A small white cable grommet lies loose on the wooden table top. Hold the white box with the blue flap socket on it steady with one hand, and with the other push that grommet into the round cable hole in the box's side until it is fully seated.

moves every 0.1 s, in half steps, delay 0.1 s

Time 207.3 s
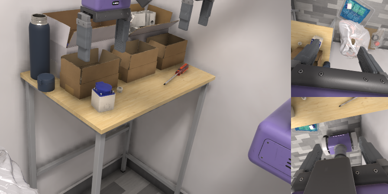C529 R544563478500600500566500575094e608472456 L486567411500600500434500425094e536474367

hold
R497500500 L499502501500496500500
R492502499 L497504503500488500500
R480506499501500501500 L494508508500476500500
R469510498503500503497 L492514512500464500500
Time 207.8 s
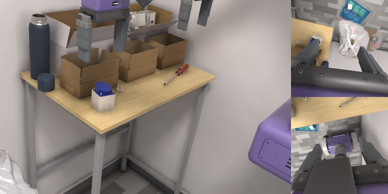C529 R543563478500600500566500575094e608472456 L485567412500600500439500421094e535474368

R462516496504500504500 L491516514500454500500
R459518496504500504493 L492516512500448500500
R459520496504500504500 L494514514500446500500
R459522496504500504492 L494514514500446500500
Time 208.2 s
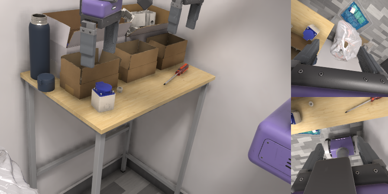C529 R535566477497600503567500575084e602476455 L483571414500600500471500404094e534476372

R461526495505500506500 L494514511500446500500
R462528496505500506490 L494514511500446500500
R462526496505500506500 L495514512500446500500
R465528496505500506491 L497514511500446500500
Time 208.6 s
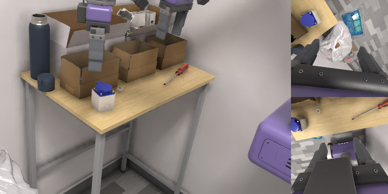C529 R526572476493600506567500575066e596480454 L482574417500600500512500401094e534478377

R465530496505500506500 L497514511500446500500
R466530498505500506491 L497514511501446501500
R468532497505500506500 L497514511500446500500
R468532497505500506492 L498514513500446500500
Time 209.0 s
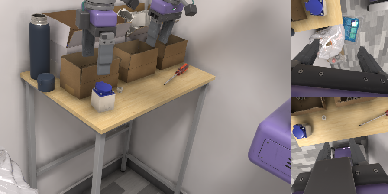C529 R518579475489599510567500575048e590485452 L481577420500600500551500414094e534480382

R468532497505500506500 L498516513500446500500
R468534497504500504496 L496514514500446500500
R469534498504500504500 L497514511500446500500
R472536498505500506500 L498516513500446500500
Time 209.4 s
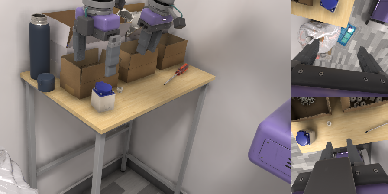C529 R511586474485598513567500575036e584491450 L480580422500600500582500442094e534483387

R472536498505500506500 L498518513500446500500
R472536498505500506500 L496516514500446500500
R473536500504500504500 L498518515500446500500
R476536500504500504500 L499520514499446501500
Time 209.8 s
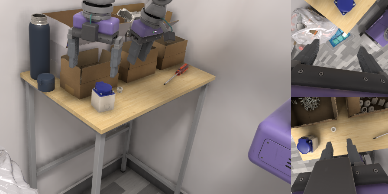C529 R504595474481597517567500575036e578500448 L480585426500600500599500486094e535487394

R477538501504500504500 L499520517499446501500
R477540501504500504500 L499520517500446500500
R479540503504500504500 L497522518500448500500
R481540503 L499526520500448500500
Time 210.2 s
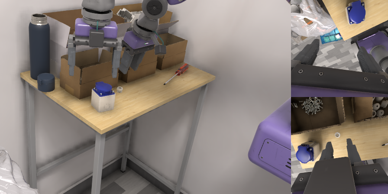C529 R499604474478595520567500575036e574508446 L479589429500600500596500527094e536492400

R484536503501500501500 L500526521501454501500
R488530505 L500522518501462501500
R493520504 L502518514500472500500
R497512503 L501512510500482500500
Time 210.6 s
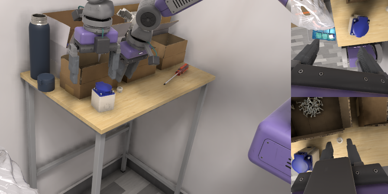C529 R497611475477595521567500574036e572516447 L479594433500600500584500554094e536496405

R499506501 L500508506500492500500
hold
hold
R500502500
R497510503
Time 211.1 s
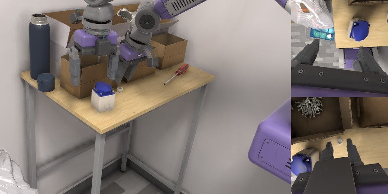C529 R496611475477595521567500575036e572516447 L479595434500600500582500557094e536497405

R496518504
R493528507
R491532508
R494526505
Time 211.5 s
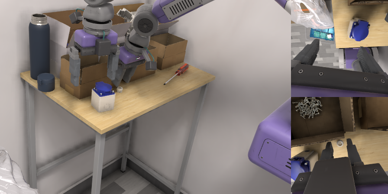C529 R495616476477595521567500575036e571523447 L479595434500600500582500557094e536497405

R497516503500500500464
hold
hold
hold
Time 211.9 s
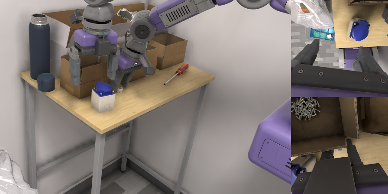C529 R495619476477595520567500575028e570526447 L479595434500600500582500557094e536497405

hold
hold
hold
R501494499494500502500
R504486499488502505500
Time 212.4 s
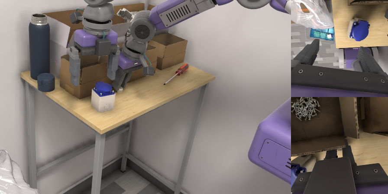C529 R495619476477595520567500575018e570525447 L479595434500600500582500557094e536497405

R510478496475504508500
R512474492465506512500
R516474491458506516500
R518478490454508517500 L501500501500500500497
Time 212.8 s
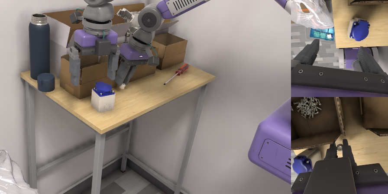C529 R497614475471596501568520570018e575520456 L479595434500600500582500557094e536497405

R516482488451508517500 L505500509
R518484487451508517500 L510500520500500500481
R518486487452508518500 L518504538
R516488485452506518500 L523512550
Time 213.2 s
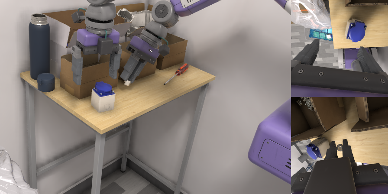C529 R501610473458586470568551552018e586520473 L481595437500600500582500557092e537498406

R515494481452506518500 L523518550
R514494482454508517500 L519522539
R512498481454508517500 L513518526
R510500481455508516500 L508512515
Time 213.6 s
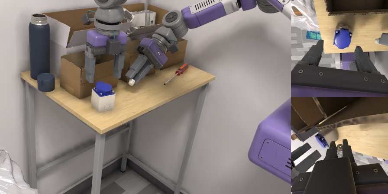C529 R504608469446565446562574526018e597531485 L485599447500600500582500557075e539502412

R505504482461506513500 L504506507
R502506485470504511500 L500502503500502500500
R501508489480504507500
R499506493488502505500
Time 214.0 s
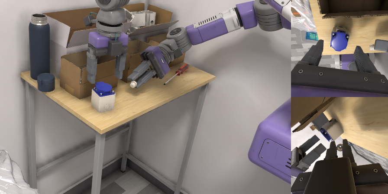C529 R505609465439543433556583502018e603545488 L485600449500600500583500556075e540504413

hold
R499502499
R499502499500500500500
hold
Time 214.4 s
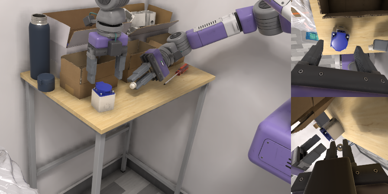C529 R505610465438540432555584499018e604548488 L485600449500600500583500556075e540504413

L500502500
L500510500
L500522500
L500540500
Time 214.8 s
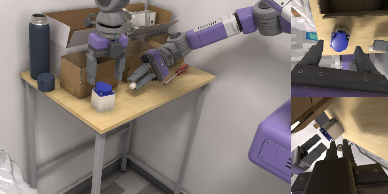C529 R505610465438539432555584499018e604549488 L485602449500600500583500556075e539505413

L500552500
L500558500
L499556501
L500550500
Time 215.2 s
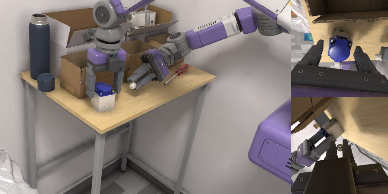C529 R505610465438540432555584499018e604549488 L486613449500600500583500556075e538512414

L500540500
L500528500
L500516500
hold
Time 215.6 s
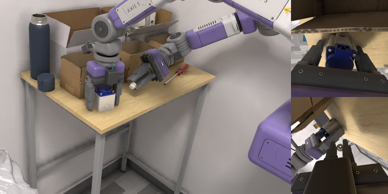C529 R505610465438540432555584499018e604549488 L485621449500600500583500556075e536518415

L500502500
L500500500500498500460
L500500500500498500460
L501500501500500500460
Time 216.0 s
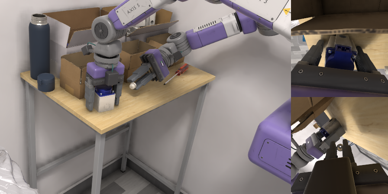C529 R505610465438540432555584499018e604549488 L485622449500600500582500557075e536519415

hold
L500500500500500500460
L500500500500500500490
L500500500500500500490
L500496500501504501490
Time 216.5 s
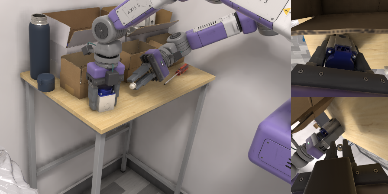C529 R505610465438540432555584499018e604549488 L486622449500600500582500557056e536519415

L501492499501508501500
L504490496504516502500
L507490493505526503500
L506488492508532503500
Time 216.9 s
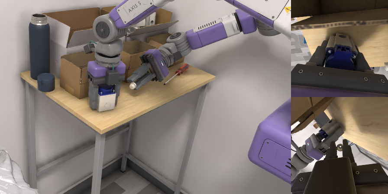C529 R505610465438540432555584499018e604549488 L486621448499600502586500551056e536516415

L509488492507534502500
L510488491507534502500
L510488491508534503500
L509490492508534501500
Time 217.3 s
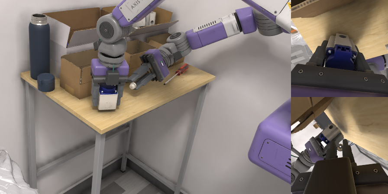C529 R505610465438540432555584499018e604549488 L488618447498600508596500528056e535509411

L509490492508534501500
R500500500 L509492492508536501500
L510492491510536499500
R496500496 L510494491509534498500
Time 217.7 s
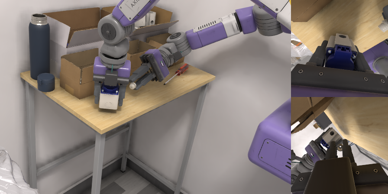C529 R505610465438540432555584499018e604549488 L490616445500599515600500497056e530503402

R491500490 L509496492509534498500
R483500481 L510500494509534498500e474500464
R477500475 L509502492509532498500e474504464
R476502473 L507502493506528498500e479506473
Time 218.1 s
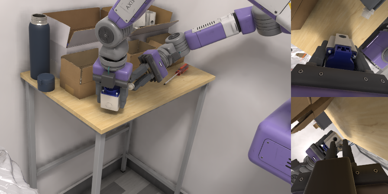C529 R503610462438539432555584499018e602549487 L493615443505598521597500475056e526503397

R482504476499498499500 L507502493506522498500e486506481
R488504484 L506504498504514499500e491506490
R494504490500500500500 L503504497501508499500
L501502499
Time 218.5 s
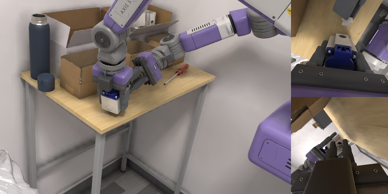C529 R499611457439540431555583499018e598550484 L494616442510597524591500459056e523504392

R500500497
hold
hold
R499500499
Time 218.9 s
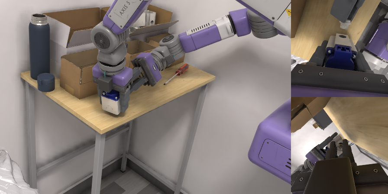C529 R499611456439540432555584499018e598550484 L494616442511597523590500457056e523504392

R498502494
R496502490
R495502488
R496502490501502501500
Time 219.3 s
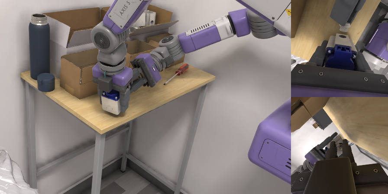C529 R498611455439540432555584499018e598550484 L494616442511597523590500457056e523504392

R498504491
R498502494500500500500
R496502493
R496502496
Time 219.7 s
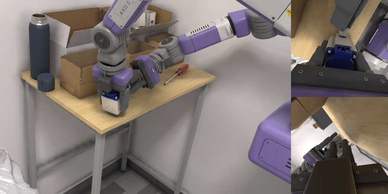C529 R497612453438539432555584499018e598550483 L494616442511597523590500457056e523504392

R497502497
R499502496
hold
hold
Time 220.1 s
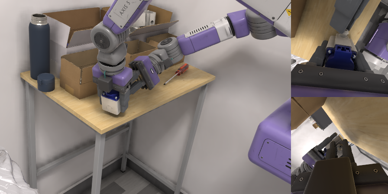C529 R497612452438540432555584499018e597551483 L494616442511597523590500457056e523504392

R499500499
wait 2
R498502494 L503498503
R496502490 L502498506
R495502488 L502498506501502499500
R495502486 L504498507
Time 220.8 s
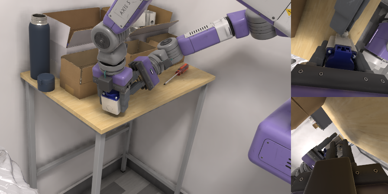C529 R497612452438540432555584499018e597551483 L494616442511597523591500458056e523504392

R495504486 L504498507
R497502487 L506496510
L506496510503500500500
L505496509
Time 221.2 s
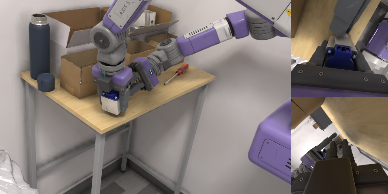C529 R496613451438540432555584499018e597551482 L494616442511597523590500457056e523504392

R498502491 L502498506
R499500496 L503498503501500499500
R500500500 L500500500500500500500
R500498503500500500500 L497500497
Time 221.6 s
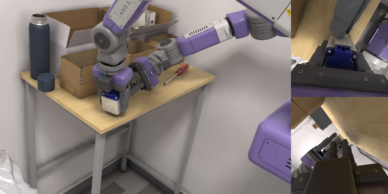C529 R496613451438540432555584499018e597551482 L494616442511597523590500457056e523504392

hold
hold
R501500504
hold
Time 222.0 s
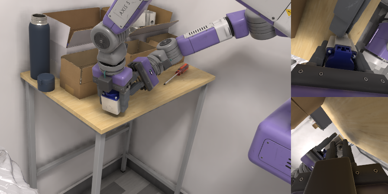C529 R496612451438540432555584499018e596551482 L494616442511597524590500457056e523504392

R501500504500500500510
hold
hold
hold
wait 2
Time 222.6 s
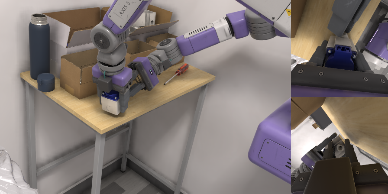C529 R496612451438540432555584499028e596551482 L494617442511597523590500457056e523504392

R501498501
R505496509
R510494518
R519490534
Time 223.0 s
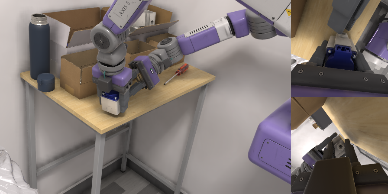C529 R497612453438540432555584499028e597551483 L494617441511597523590500457056e523504392

R527484548
R532476554 L499498501499496501500
R532474552 L497494503497490500500
R530474546 L496494504496480501500
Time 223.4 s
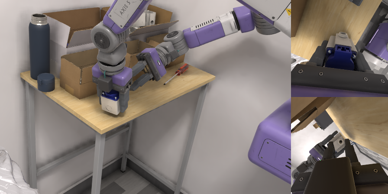C529 R503608463438540432555584499028e601548487 L494616442510597523591500459056e523504392

R528478537 L493494507494472502500
R520484525 L491496511493468504500
R512490516 L489498512491466502500
R505496506 L490502509491464502500
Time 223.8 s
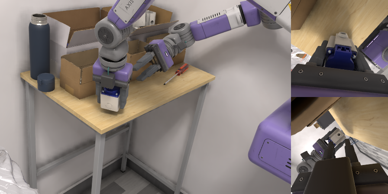C529 R508603471438540432555584499028e606544490 L492615443504598520598500480056e526503397

R501498501 L491504508491464502500
L490506509490464501500
L490508509492464499500
L491510508492464499500
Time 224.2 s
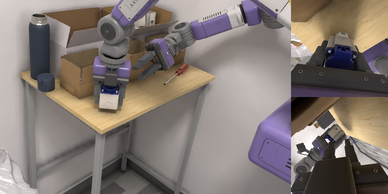C529 R508603471438540432555584499028e607543491 L489617446499599512599500511056e532505406

L491510508492464499500
L491510508490464498500
L491510508490466498500
L491510508492468497500
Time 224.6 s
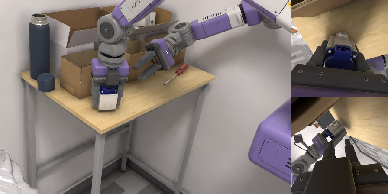C529 R508603471438540432555584499028e607543491 L488619447498600506594500535056e535510411

L491508508495470497500
L491506505496476498500
L496506504496482498500
L497508503496488498500
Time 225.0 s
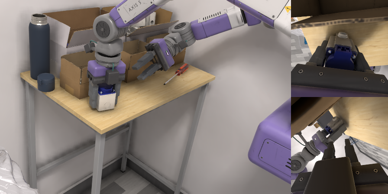C529 R508603471438540432555584499028e607543491 L486620448499600501585500553056e536516415

L499508501499494499521
hold
hold
hold
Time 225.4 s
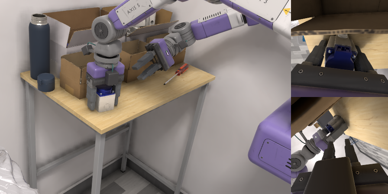C529 R508603471438540432555584499028e607543491 L485622449500600500582500557072e536519416

L500498500
L500488500
L500472500
L500446500
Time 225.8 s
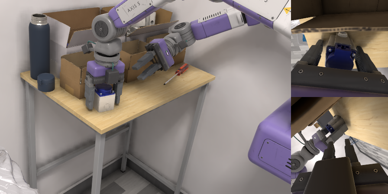C529 R508603471438540432555584499028e607543491 L486620449500600500582500557077e536518415

L500426500
L500414500
L500412500
L500420500
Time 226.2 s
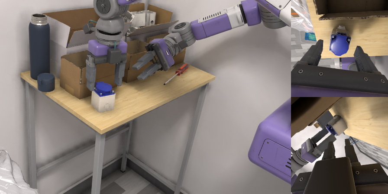C529 R508603471438540432555584499028e607543491 L485603449500600500582500557077e539508414

L499434499
L500452500
L500470500
L500488500
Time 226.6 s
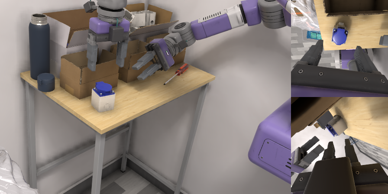C529 R508603471438540432555584499028e607543491 L486590449500600500582500557077e542498411

hold
hold
hold
hold
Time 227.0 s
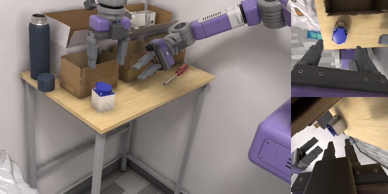C529 R508603471438540432555584499028e607543491 L485589449500600500582500557077e542498411

hold
hold
hold
hold
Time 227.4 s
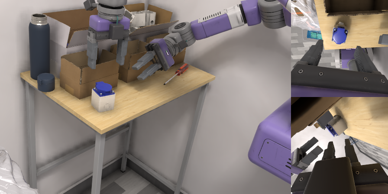C529 R508603471438540432555584499028e607543491 L485589449500600500582500557077e542498411

done
